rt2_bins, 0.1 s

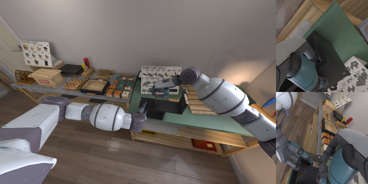R 586 -46 271, 3 11 -99, 26 96 11, 0, tips 24 46 132, 27 69 134, 9 55 79. L 593 31 139, 97 -23 0, 0 0 100, 9, tips 20 -41 153, 25 -69 154, 6 -70 154. Base. Camera 125 14 757, 70 12 -71, 17 -99 0

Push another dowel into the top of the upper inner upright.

0 128 128 129 128 128 128 255 128 128 128 128 128 128 128 128 128 128 128 128 128 128 128 255 128 128 128 128 128 128 128 128 128 128 128 128
